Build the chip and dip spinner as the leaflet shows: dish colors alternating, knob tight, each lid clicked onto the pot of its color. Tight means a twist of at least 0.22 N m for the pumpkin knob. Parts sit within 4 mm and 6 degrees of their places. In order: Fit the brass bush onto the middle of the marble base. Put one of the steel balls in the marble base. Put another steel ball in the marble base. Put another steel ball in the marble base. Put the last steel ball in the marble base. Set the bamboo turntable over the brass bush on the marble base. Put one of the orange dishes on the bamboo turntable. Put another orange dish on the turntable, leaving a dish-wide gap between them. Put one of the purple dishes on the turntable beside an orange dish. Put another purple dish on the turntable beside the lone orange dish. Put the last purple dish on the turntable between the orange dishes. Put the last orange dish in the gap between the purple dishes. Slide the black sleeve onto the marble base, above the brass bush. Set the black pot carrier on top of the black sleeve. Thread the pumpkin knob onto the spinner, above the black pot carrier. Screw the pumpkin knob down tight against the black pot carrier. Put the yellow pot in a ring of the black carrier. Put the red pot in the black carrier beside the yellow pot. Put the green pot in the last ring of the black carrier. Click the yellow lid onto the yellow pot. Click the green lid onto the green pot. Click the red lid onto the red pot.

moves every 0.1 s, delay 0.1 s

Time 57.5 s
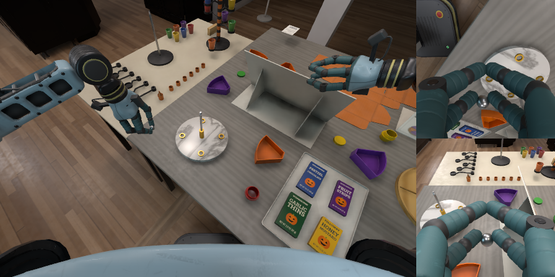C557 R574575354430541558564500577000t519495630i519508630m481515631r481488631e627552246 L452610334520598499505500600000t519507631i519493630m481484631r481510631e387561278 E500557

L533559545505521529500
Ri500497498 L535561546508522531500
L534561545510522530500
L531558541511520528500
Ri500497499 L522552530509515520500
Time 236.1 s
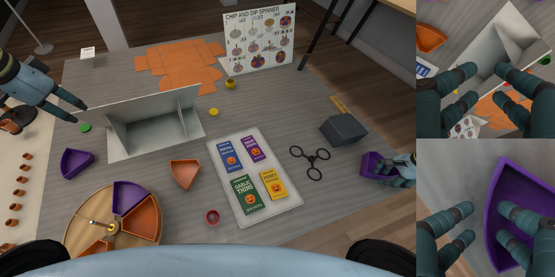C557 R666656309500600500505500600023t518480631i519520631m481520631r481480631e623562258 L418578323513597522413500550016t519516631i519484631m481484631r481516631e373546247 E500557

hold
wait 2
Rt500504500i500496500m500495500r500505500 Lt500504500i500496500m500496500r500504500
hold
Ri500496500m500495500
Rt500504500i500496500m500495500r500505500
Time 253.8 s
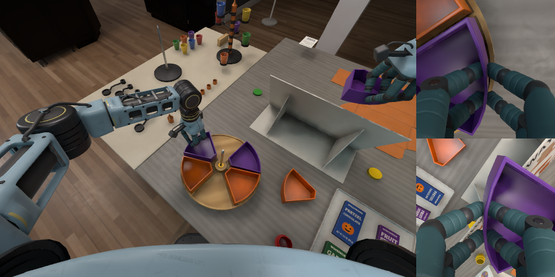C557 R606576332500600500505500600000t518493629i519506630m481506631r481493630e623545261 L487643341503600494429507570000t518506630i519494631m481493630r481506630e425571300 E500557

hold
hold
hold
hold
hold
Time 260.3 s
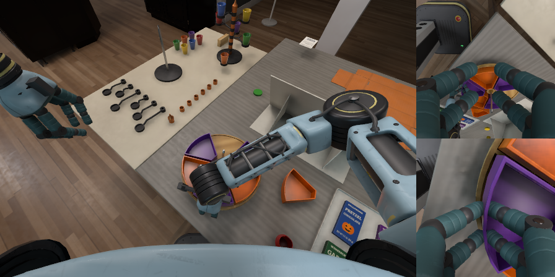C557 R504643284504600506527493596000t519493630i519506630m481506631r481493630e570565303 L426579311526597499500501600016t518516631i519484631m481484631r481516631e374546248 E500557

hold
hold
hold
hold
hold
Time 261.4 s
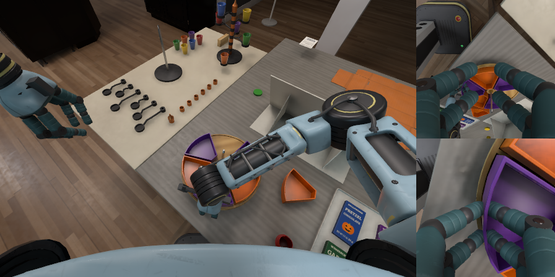C557 R504644283504600506527493596000t519493630i519506630m481506631r481493630e570565303 L426579311526597499500501600016t518516631i519484631m481484631r481516631e374546248 E500557

hold
hold
R501503499500501500500
R501506500
R501507500
hold
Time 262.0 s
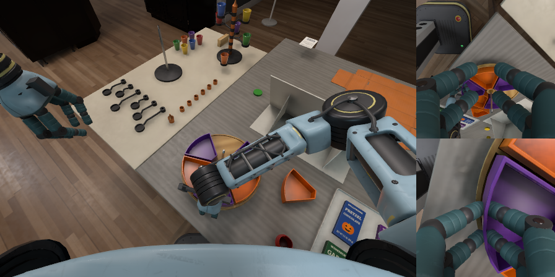C557 R504645284504600506527493596000t519493630i519506630m481506631r481493630e570565303 L426579311526597499500501600016t518516631i519484631m481484631r481516631e374546248 E500557

hold
hold
hold
hold
hold
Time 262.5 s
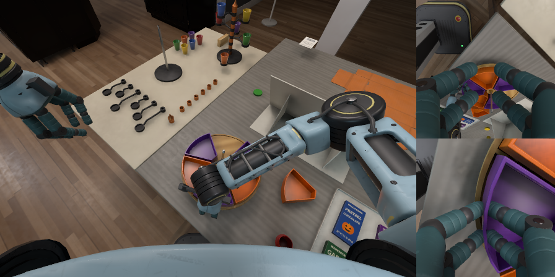C557 R504645284504600506527493596000t519493630i519506630m481506631r481493630e570565303 L426579311526597499500501600016t518516631i519484631m481484631r481516631e374546248 E500557

hold
hold
Rt500513494i500475484m500475485r500526484
Rt500499500i500499500m500501500r500501500
Rt500498500i500502500m500502500r500498500
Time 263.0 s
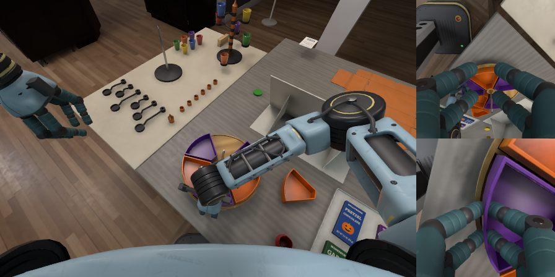C557 R504645284504600506527493596000t519493630i519506630m481506631r481493630e570565303 L426579311526597499500501600016t518516631i519484631m481484631r481516631e374546248 E500557

Rt500496500i500504500m500504500r500496500
R501501499t500489500i500511499m500512499r500489499
Rt500487501i500513500m500513499r500487500
Rt500492501i500510501m500510500r500490500
Ri500505501m500504500r500496500
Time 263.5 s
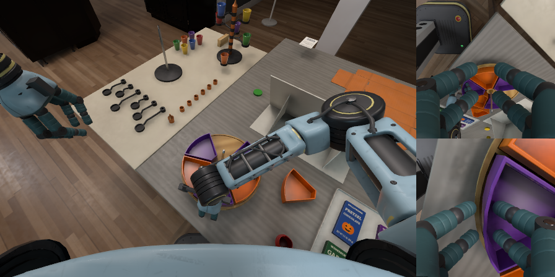C557 R504645284504600506527493596020t519481630i519517630m481518631r481482631e570565303 L426579311526597499500501600016t518516631i519484631m481484631r481516631e374546248 E500557

R501493499r500499500
R501480499
R506467501500497500500
R514458503500493500500
R531462508499483500500
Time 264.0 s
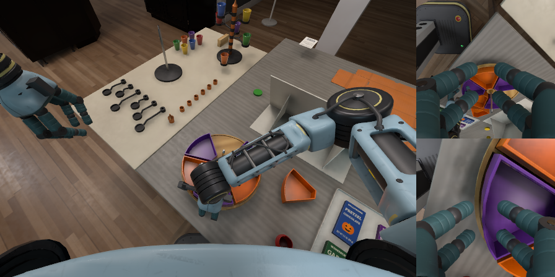C557 R504639284504600506526493596024t519480631i519520631m481520631r481480631e571563303 L426579311526597499500501600016t518516631i519484631m481484631r481516631e374546248 E500557

R552474515498470500500e561466486
R570487520498460500500e578467472
R580495522497454500500e585469458
R584499522497452500500e583474445 Le500499500
R584501523497451500500e575481435
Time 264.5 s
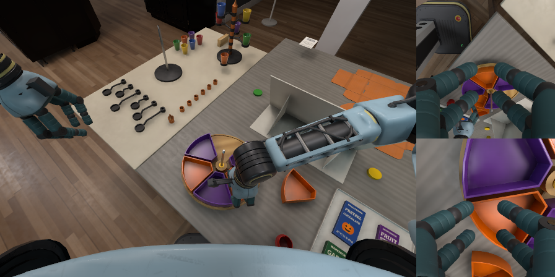C557 R527631291501600505482495598024t519480631i519520631m481520631r481480631e594551296 L426579311526597499500501600016t518516631i519484631m481484631r481516631e374546247 E500557

R582506523497451500500e566495429
R581512523498451499500e554509427 Le500502502
R579521522498453498500e539515436
R576529521498456498500e526514449
R563534516499464497500e514513467
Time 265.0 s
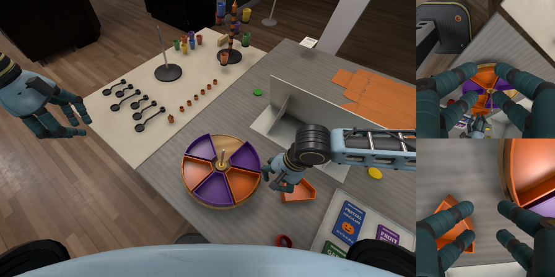C557 R558635300498600501425498567024t519480631i519520631m481520631r481480631e620549269 L425578311526597499500501600016t518516631i519484631m481484631r481516631e373546248 E500557

R543536510499476498500e506511485
R524531504500487498500e501507498
R511520501e498506503
Re499503502
R501503499
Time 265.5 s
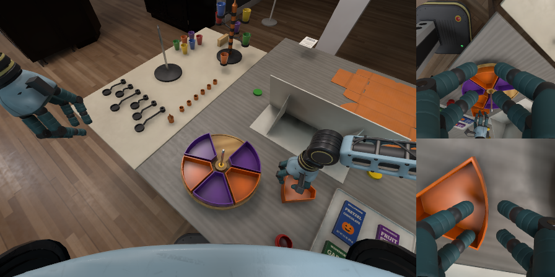C557 R572647304500600500410500544024t519480631i519520631m481520631r481480631e623553262 L425578311526597499500501600016t518516631i519484631m481484631r481516631e373546248 E500557

hold
hold
R499509500500499500500
R498518500
R499525500
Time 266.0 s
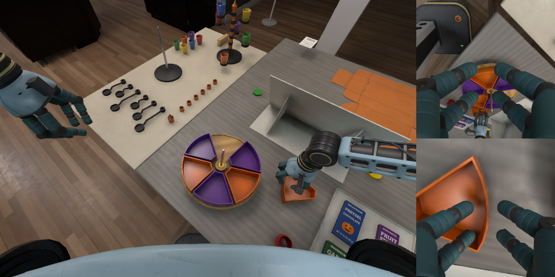C557 R572648304500600500410500543024t519480631i519520631m481520631r481480631e623554262 L425578311526597499500501600016t518516631i519484631m481484631r481516631e373546248 E500557

R499525500
R500518499
hold
hold
R500501499
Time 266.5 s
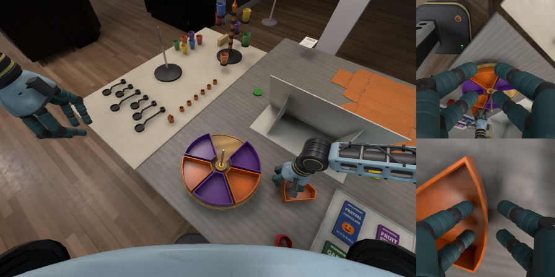C557 R571656304500600500410500543024t519480631i519520631m481520631r481480631e621556266 L426578311526597499500501600016t518516631i519484631m481484631r481516631e373546248 E500557

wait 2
Rt500505500i500495500m500496500r500504500
hold
Ri500495500m500496500r500504500
Rt500505500i500495500m500496500r500504500
Rt500505500i500495500m500496500r500504500
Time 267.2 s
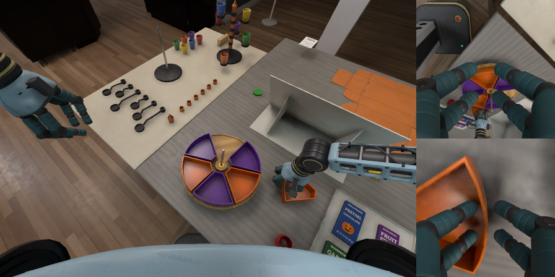C557 R571656304500600500410500543015t519484631i519516631m481517631r481483631e621557266 L426578311526597499500501600016t518516631i519484631m481484631r481516631e373546248 E500557

Ri500495500m500496500r500504500
Rt500505500i500495500m500496500r500504500
Rt500505500i500495500m500496500r500504500
Ri500495500m500496500r500504500
Rt500501500i500495500m500496500r500504500
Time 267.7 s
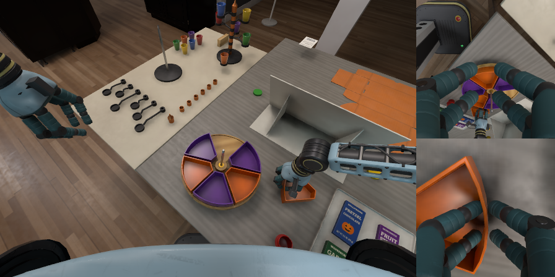C557 R571656304500600500410500543002t519491631i519510631m481512631r481488631e621557266 L426578311526597499500501600016t518516631i519484631m481484631r481516631e373546248 E500557

Rt500499499i500500499m500496500r500504500
Ri500500499m500496500r500504500
Rt500502500i500497499m500499500r500501500
Rt500514494i500478489m500482490r500518490
Rt500525486i500463475m500467476r500534476
Rt500531477i500456460m500458462r500542462
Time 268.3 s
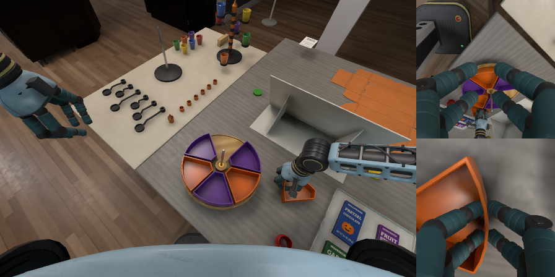C557 R571656304500600500410500543000t519493631i519507631m481507631r481492631e621557266 L426578311526597499500501600016t518516631i519484631m481484631r481516631e373546248 E500557

Rt500530478i500457461m500460464r500541463
Rr500540464
Rt500529479
hold
R500492499
R500480499
R498464502500502500500
R494451506500505500500
R484444515500514500500e499485504
